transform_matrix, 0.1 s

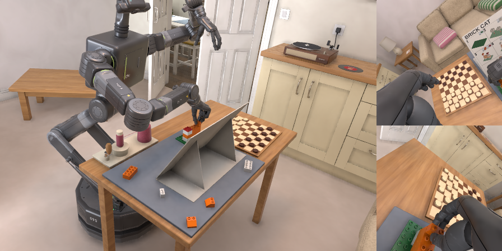R 442 53 99, 0 1 -100, 37 93 1, 10, tips 16 35 124, 23 60 125, 7 60 124, -10 43 56, -22 41 51. L 379 245 427, 0 0 -100, -99 17 0, 96, tips 15 12 123, 21 -106 124, 4 -106 125, -13 -107 122, -28 -104 102. Base. Camera 832 -1169 785, -30 82 -49, 92 38 8
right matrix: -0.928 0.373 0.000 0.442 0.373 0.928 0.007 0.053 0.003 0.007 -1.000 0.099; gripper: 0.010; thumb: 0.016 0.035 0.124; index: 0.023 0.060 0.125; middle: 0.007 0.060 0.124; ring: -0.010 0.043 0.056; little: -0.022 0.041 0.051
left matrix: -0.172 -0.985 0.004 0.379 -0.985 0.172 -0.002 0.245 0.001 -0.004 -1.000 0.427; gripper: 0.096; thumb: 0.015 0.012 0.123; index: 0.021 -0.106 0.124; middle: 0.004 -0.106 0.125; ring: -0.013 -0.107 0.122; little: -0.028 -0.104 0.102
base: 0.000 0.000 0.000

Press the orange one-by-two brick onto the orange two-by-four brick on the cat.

right matrix: -0.928 0.373 -0.001 0.442 0.373 0.928 0.006 0.053 0.003 0.005 -1.000 0.091; gripper: 0.000; thumb: 0.019 0.064 0.112; index: 0.021 0.043 0.119; middle: 0.005 0.048 0.118; ring: -0.010 0.044 0.056; little: -0.021 0.041 0.052
left matrix: -0.172 -0.985 0.004 0.379 -0.985 0.172 -0.001 0.245 0.001 -0.004 -1.000 0.426
